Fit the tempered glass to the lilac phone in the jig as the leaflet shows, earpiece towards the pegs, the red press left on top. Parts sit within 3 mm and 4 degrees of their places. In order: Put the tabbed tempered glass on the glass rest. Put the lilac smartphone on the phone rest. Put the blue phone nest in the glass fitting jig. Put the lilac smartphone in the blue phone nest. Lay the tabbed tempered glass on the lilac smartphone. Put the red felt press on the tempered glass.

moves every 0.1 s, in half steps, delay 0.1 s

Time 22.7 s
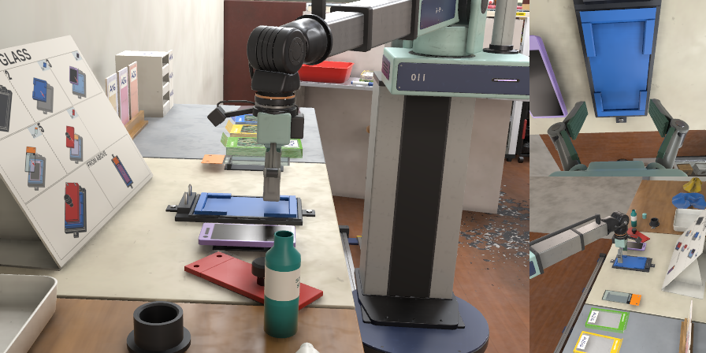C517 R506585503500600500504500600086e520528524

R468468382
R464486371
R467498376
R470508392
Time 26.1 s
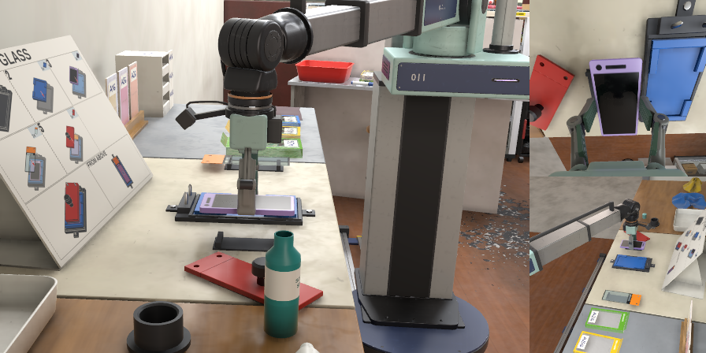C517 R496582482500600500504500600067e510525500

R499498615
R498502598
R499504576
R499506555
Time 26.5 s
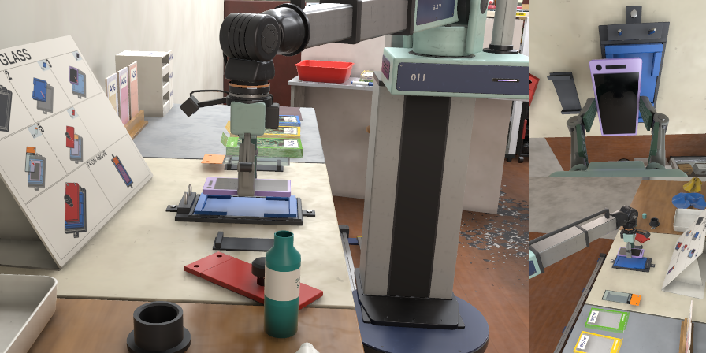C517 R496582500500600500504500600067e511524518

R499506533
R499504516
hold
hold
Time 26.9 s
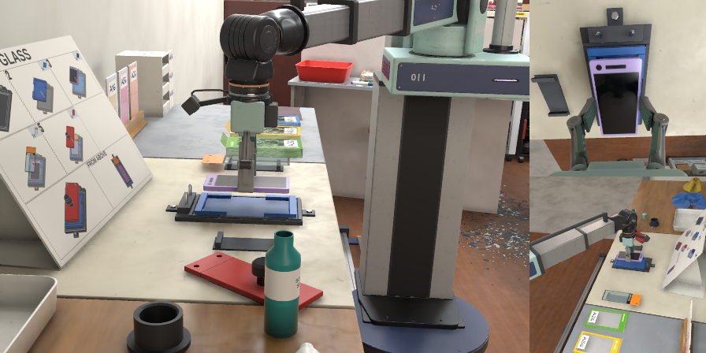C517 R496583505500600500504500600067e511525525

hold
R500514500
R500528500
R500540500
R500542500
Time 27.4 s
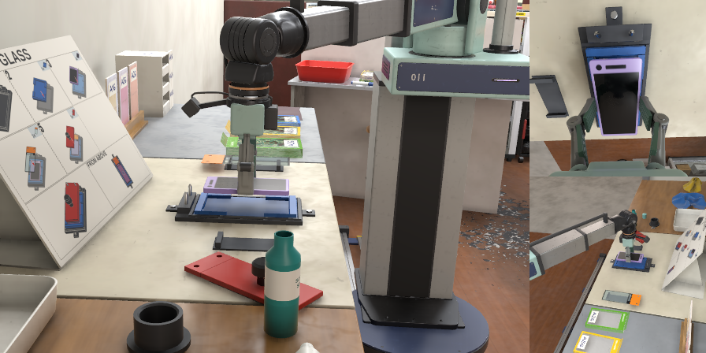C517 R496585505500600500504500600067e511526525

R500536500
R500526500
R500516500
hold
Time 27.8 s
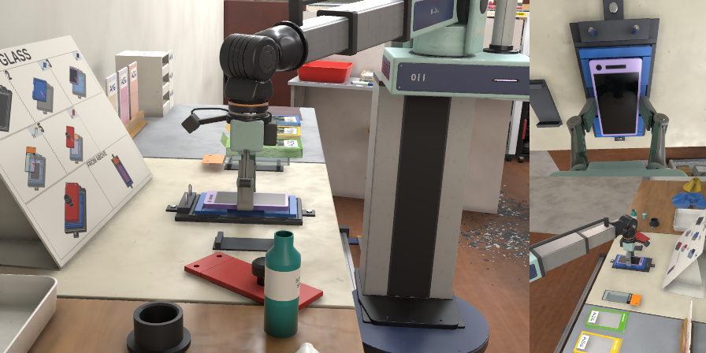C517 R496591505500600500504500600067e511532525

hold
hold
R500500500500500500514
hold
hold
